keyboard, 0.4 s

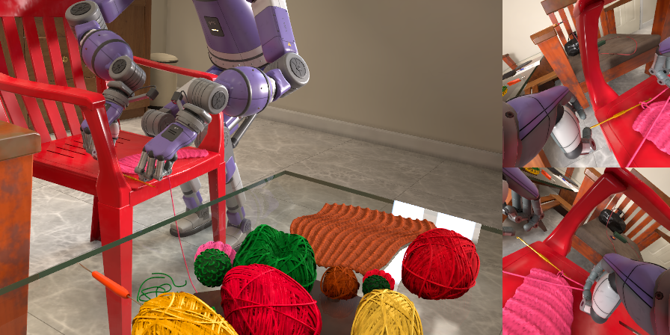R -326 401 1210, 0 100 0, -49 0 -87, 0, tips 17 40 106, 20 52 107, 6 44 65, -10 42 58. L -184 402 1095, -18 98 11, 56 1 83, 9, tips 17 -30 106, 18 -64 108, 6 -43 74, -10 -40 66. Camera 836, 2 31 95, 100 -8 0

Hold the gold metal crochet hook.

L> a5 f21 w4 e1
